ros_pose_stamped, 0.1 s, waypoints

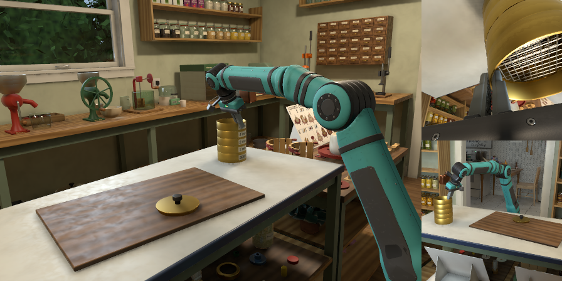R 867 -240 1020, -7 -44 -89, 99 -15 0, 4. Camera -49 770 1283, 72 -66 -23, -68 -73 -4
pose: {position: {x: 0.8674, y: -0.2397, z: 1.0205}, orientation: {x: 0.739, y: 0.632, z: -0.174, w: 0.152}}
gripper: {position: 0.0040}

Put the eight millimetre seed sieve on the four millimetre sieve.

pose: {position: {x: 0.8678, y: -0.2396, z: 1.0196}, orientation: {x: 0.740, y: 0.633, z: -0.172, w: 0.151}}
gripper: {position: 0.0360}
